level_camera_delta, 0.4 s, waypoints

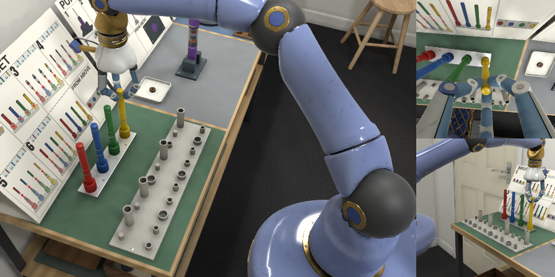R -161 641 689, 0 100 0, 66 0 75, 11, tips 0 -13 146, 13 4 146, -10 8 145. Base. Camera 801, 6 75 66, 100 -7 0

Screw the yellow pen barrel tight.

R500501500500490500503t500499500i502501500m498501500 B500500500
